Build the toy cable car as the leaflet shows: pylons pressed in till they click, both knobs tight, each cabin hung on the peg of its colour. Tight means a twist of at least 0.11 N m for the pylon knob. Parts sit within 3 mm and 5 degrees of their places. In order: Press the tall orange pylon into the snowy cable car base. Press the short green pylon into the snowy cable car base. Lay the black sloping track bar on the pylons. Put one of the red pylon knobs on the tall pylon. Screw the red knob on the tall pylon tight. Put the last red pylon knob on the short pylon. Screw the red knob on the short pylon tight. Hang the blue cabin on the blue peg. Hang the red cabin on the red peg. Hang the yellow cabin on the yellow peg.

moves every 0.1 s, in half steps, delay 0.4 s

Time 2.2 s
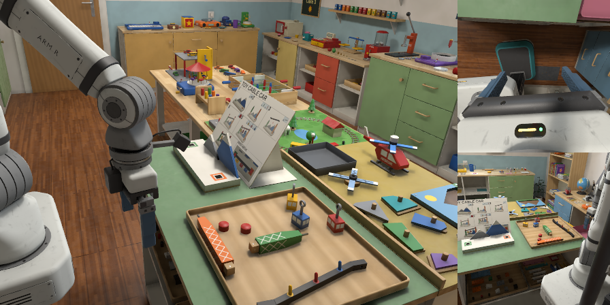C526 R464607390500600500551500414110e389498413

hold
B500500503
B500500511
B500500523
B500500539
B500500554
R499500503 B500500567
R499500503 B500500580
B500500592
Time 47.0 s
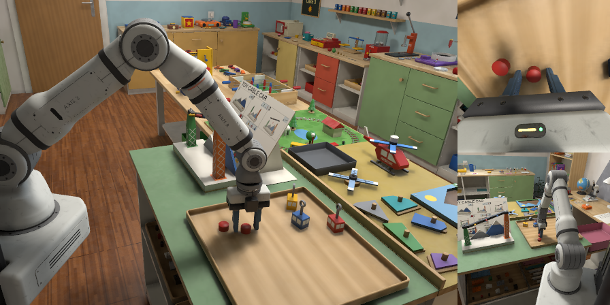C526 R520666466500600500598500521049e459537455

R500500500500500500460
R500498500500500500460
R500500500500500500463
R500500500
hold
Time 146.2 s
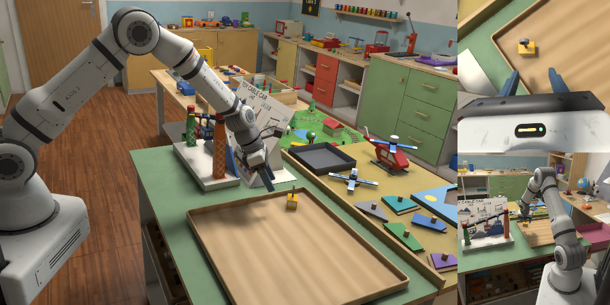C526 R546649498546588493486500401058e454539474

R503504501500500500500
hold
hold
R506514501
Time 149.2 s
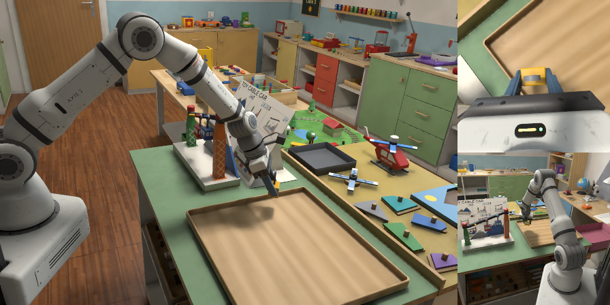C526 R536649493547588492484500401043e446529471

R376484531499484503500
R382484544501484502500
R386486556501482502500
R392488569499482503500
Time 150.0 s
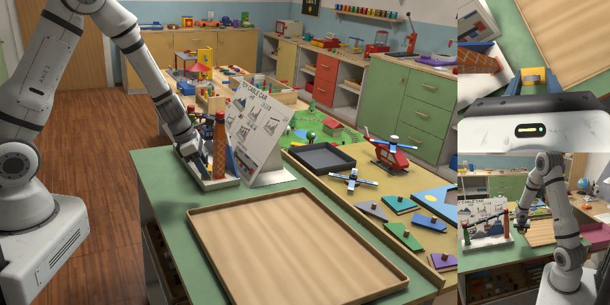C526 R485640505546589502504499400043e417510472

R443488619502480503500
R457490626502480503500
R471492628501480502500
R488492629499482503500
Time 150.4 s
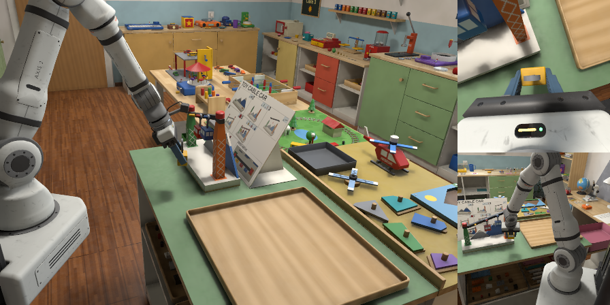C526 R467637524544589507518499402043e407509478

R502492627501482502500
R516496612501484502500
R527500593501486502500
R530504562
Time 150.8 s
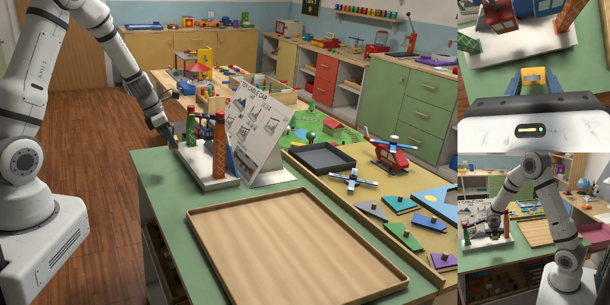C526 R459635550542590513532499405043e406514489

R528506534
R520504515
R513502508
R507500503
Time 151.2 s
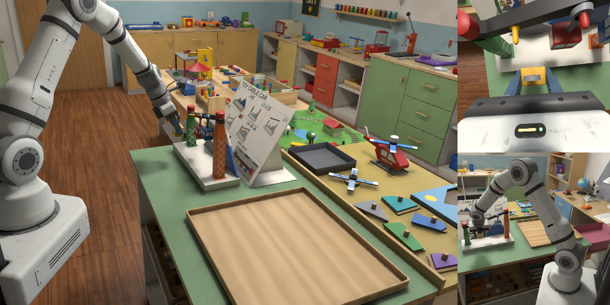C526 R463635572539591517541499409043e409522499

hold
hold
hold
R507500503
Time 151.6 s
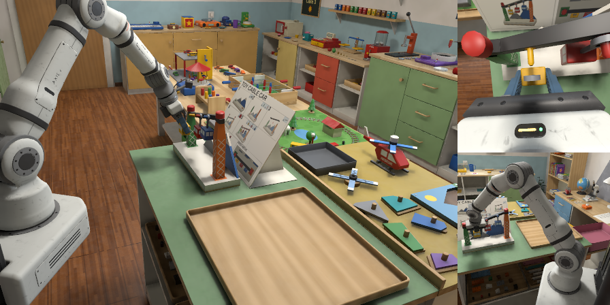C526 R467636576539591518541500409043e411524501

R513502505
R514504507
R512502507502498499500
R513500505
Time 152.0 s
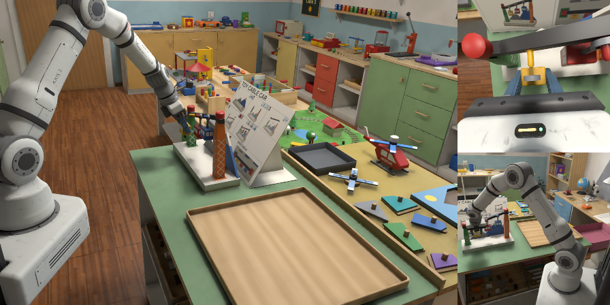C526 R468636576539590518541500409043e411524501

R516502506
R516504506
R513504505
R509504503
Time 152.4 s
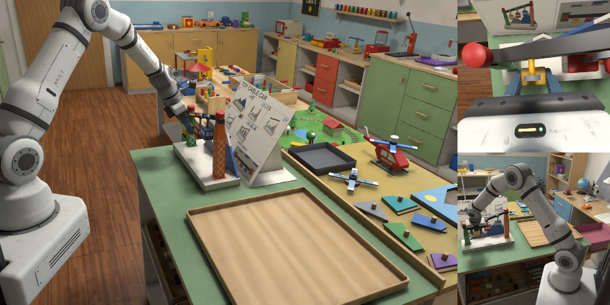C526 R471637577539590518542500409043e413526502

R507504503
hold
R500502500
hold
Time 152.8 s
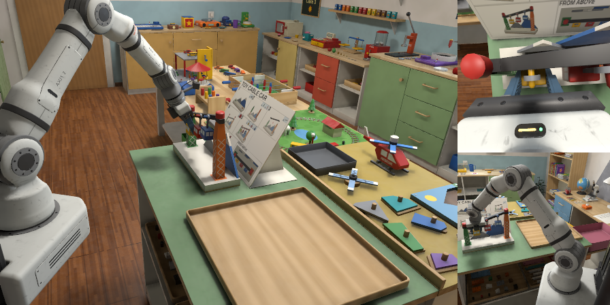C526 R474638578539590518542500409043e415527503

hold
R499502498500500500515
hold
hold
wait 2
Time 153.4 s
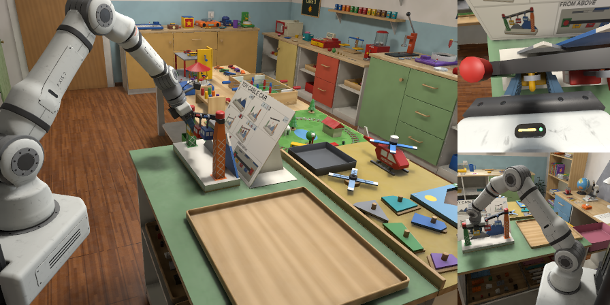C526 R474638579539590518542500409043e415528503

hold
R489496495
R472490487
R451484478
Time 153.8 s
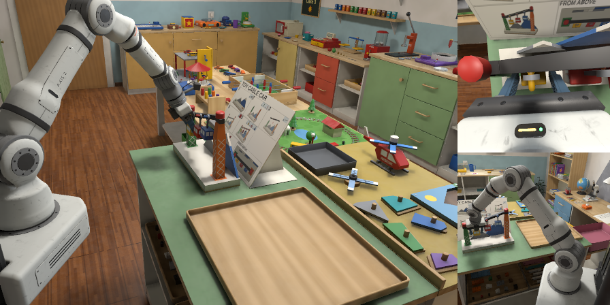C526 R474638578539590518542500409058e415528503

R436478471
R429466466
R429448466
R435434469
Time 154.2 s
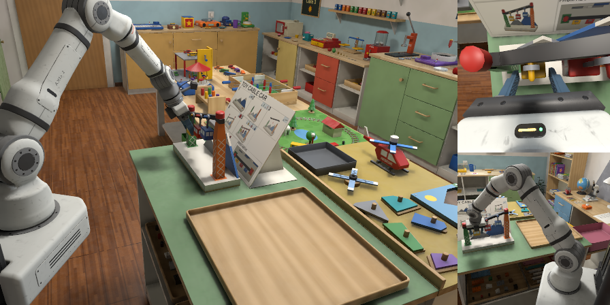C526 R468637576539590519542500409058e412524501

R447426476
R463430481
R476442490
R488464493
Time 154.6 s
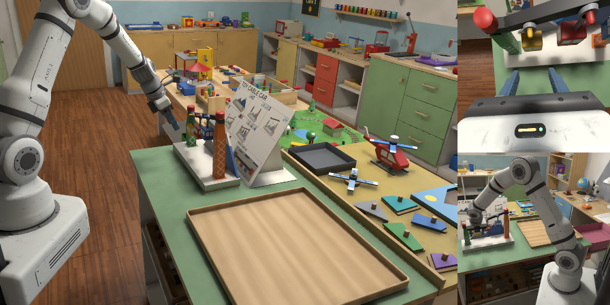C526 R454626569539590519542500409058e402515492

R496486498
hold
hold
R500498500
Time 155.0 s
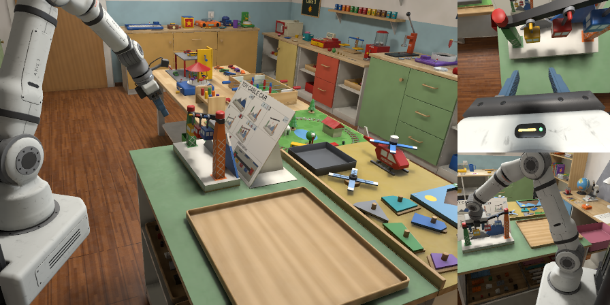C526 R448614567539590519542500409058e397509484

hold
R500498500
R500498500
hold
hold
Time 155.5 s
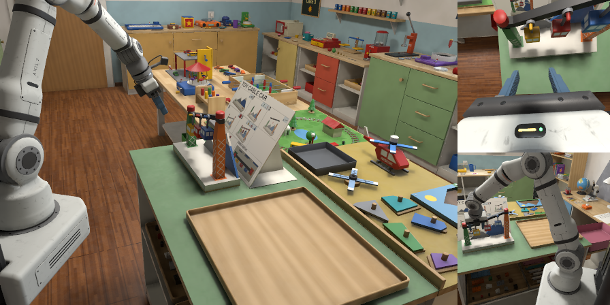C526 R448614567539590518542500409058e397509484

hold
hold
hold
hold
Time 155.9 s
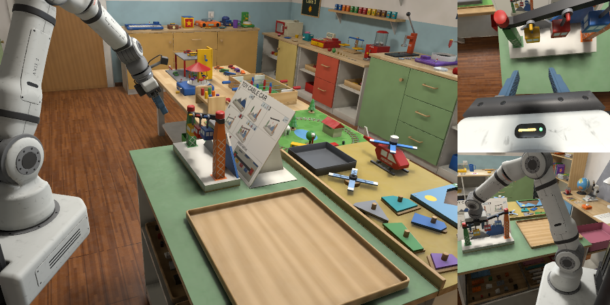C526 R448614567539590518542500409058e397509483

hold
hold
hold
hold
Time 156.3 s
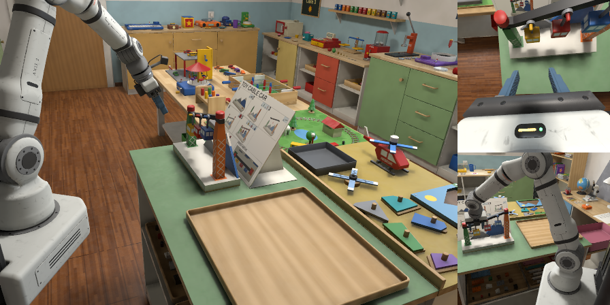C526 R448614567539590518542500409058e397509483

done
